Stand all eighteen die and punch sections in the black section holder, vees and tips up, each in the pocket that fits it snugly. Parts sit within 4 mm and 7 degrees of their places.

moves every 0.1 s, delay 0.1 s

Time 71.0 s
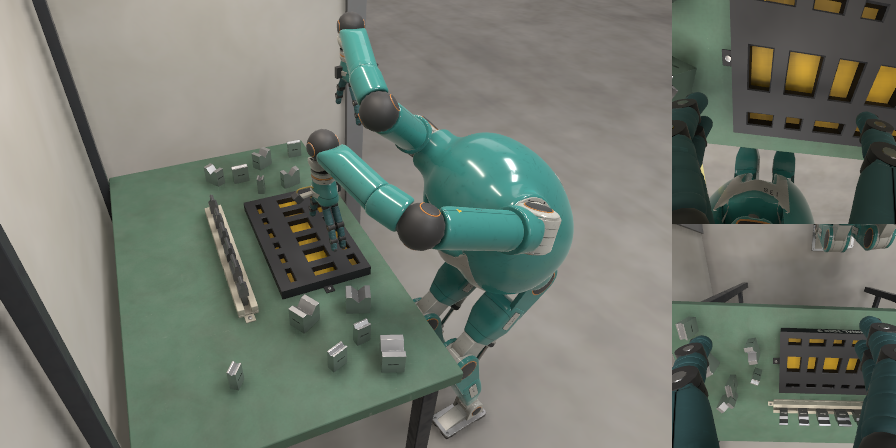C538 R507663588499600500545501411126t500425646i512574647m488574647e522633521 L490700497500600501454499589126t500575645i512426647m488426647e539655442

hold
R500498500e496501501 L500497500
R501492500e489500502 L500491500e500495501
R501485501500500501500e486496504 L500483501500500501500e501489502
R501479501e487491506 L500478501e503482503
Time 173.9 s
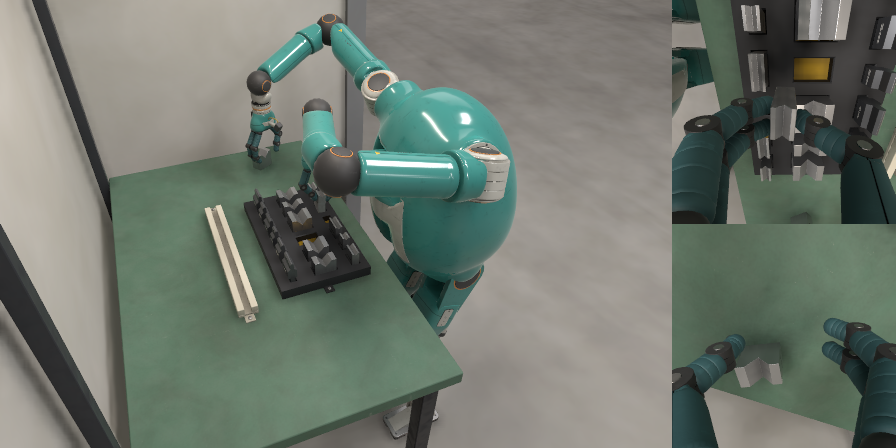C538 R439710606501600499438500422069t500456645i512543647m488543647e492627653 L487695529500600499406500466013t500515645i512485646m488485646e498630455

R487506534500496500500 L508527522
R490506524500497500500 L503526507500499500500
R495504511 L500515500
L500504499
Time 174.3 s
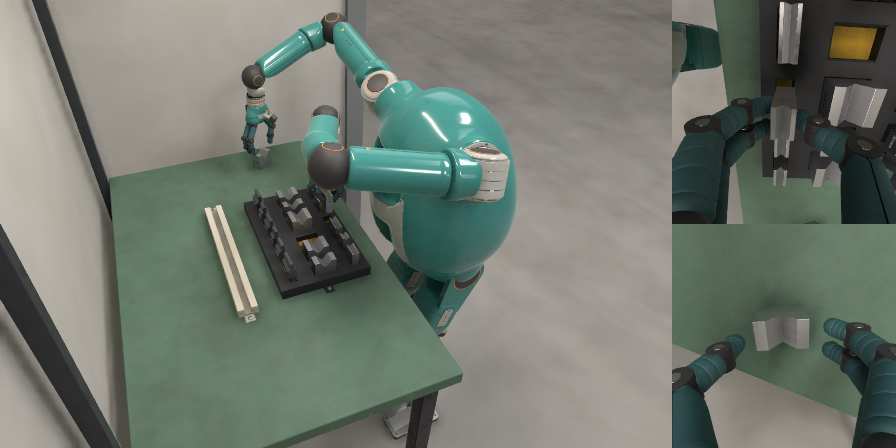C538 R433712621500600499442500418069t500456645i512543647m488543647e495627654 L491706539501600499408500462013t500515645i512485646m488485646e495636465

R500500500 L500499499
hold
hold
hold
hold
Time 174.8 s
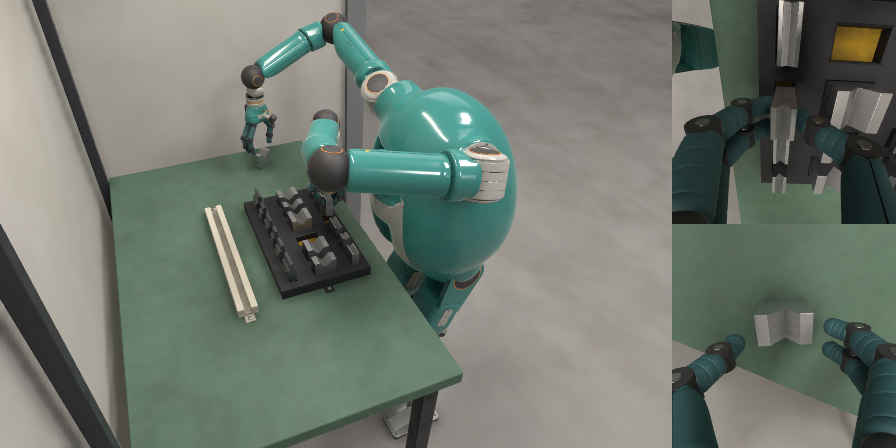C538 R432712622500600500443500418069t500456645i512543647m488543647e495627654 L491708539501600499408500462013t500515645i512485646m488485646e495637465

R500500499
hold
hold
hold
R500503500t500503500i500498500m500498500 L499508501502500499500
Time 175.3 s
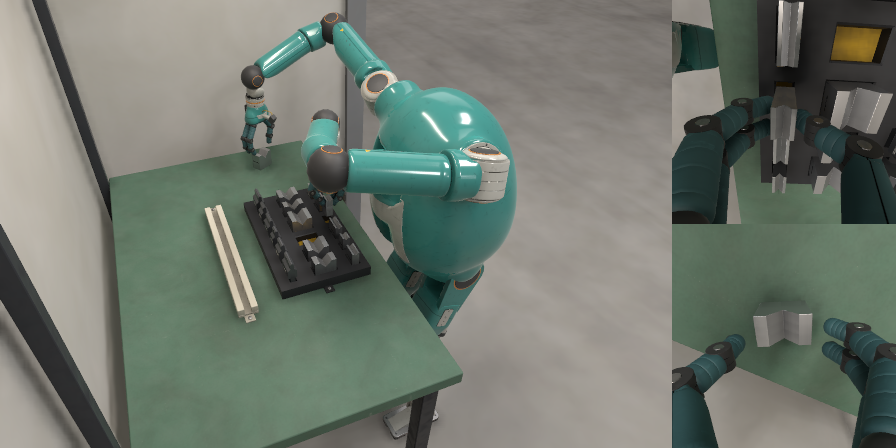C538 R432712622500600500443500418069t500456645i512543647m488543647e494627654 L491708539501600499408500462013t500515645i512485646m488485646e495637465

R500507500t500510499i500493499m500493499 L498516501503500497500
R500512500t500504500i500497500m500497500 L499517500
R500515500t500499500i500501500m500500501 L500514500
R501514500i500502500m500502500 L501514501
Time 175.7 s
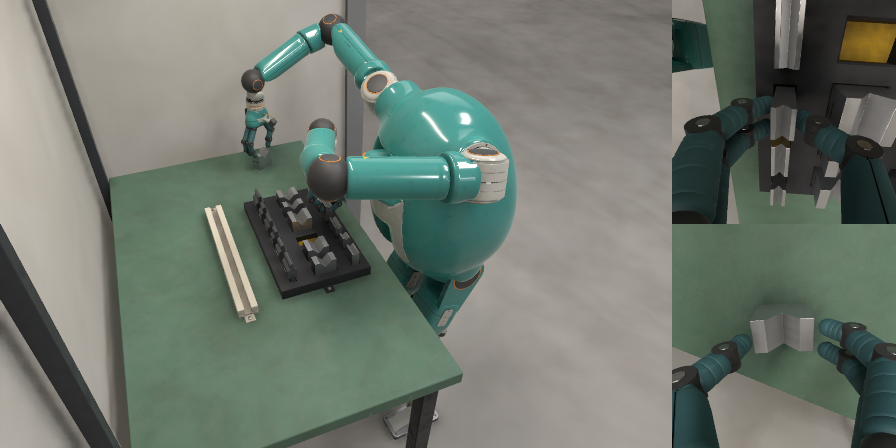C538 R432717622500600500443500418061t500461645i512539647m488540647e493628654 L490715539503600502408504462013t500515645i512485646m488485646e494642464

R500510500m500501500 L500513501
R500506500 L500508500
hold
hold
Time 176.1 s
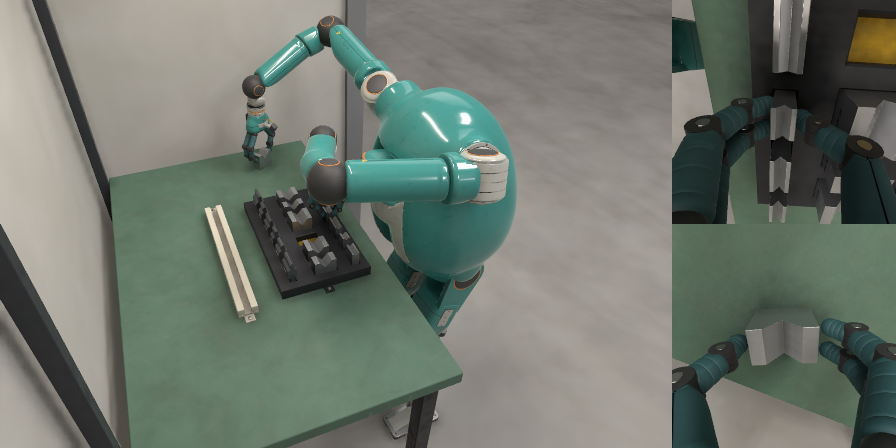C538 R432720621500600500443500418064t500459645i512540646m488540647e492629654 L490718540503600502408504462013t500515645i512485646m488485646e494644465

hold
R500501500t500505500i500495500m500495500 Lt500484493i500514495m500514495
R500502500 L500500500t500499500i500501500m500501500
Rt500505500i500495500m500495500 Lt500501500i500499500m500499500
Rt500501500i500495500m500495500 L500500500t500502500i500497500m500497500
Rt500499500i500499500m500495500 Lt500503500i500497500m500496500
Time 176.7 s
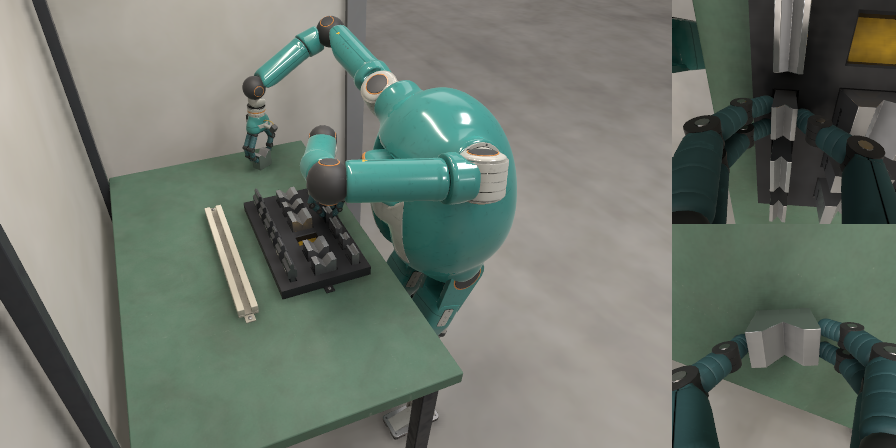C538 R433721621500600500443500418056t500463645i512536646m488536647e492629653 L490718540503600502408504462017t500518645i512483647m488483647e494644465

Rt500513498i500491499m500491499 L500498500t500506500i500493500m500493500
R500500501t500527493i500482496m500482496 L500492499t500506500
R500497501t500536487i500474493m500474492 L500484499i500496500
R501486498t500534488i500474493 L500475497
